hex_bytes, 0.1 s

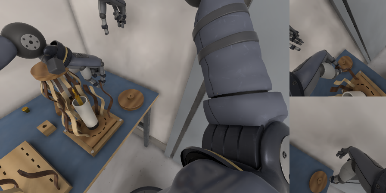R -124 186 553, 0 100 0, 53 0 85, 72, tips 15 3 125, 24 90 126, 7 90 125, -10 40 66, -21 39 59. L -163 308 348, 6 100 5, -74 8 -67, 0, tips 15 -40 124, 16 -54 126, 7 -45 63, -10 -43 56, -22 -42 51. Base. Camera 569, 0 73 68, 100 0 0

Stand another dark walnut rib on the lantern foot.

8008008008008008004118008008008008008008008008008008008008008008007BF7E88148047FE82EFEC800800800800800800800800800800800800800800800800800800
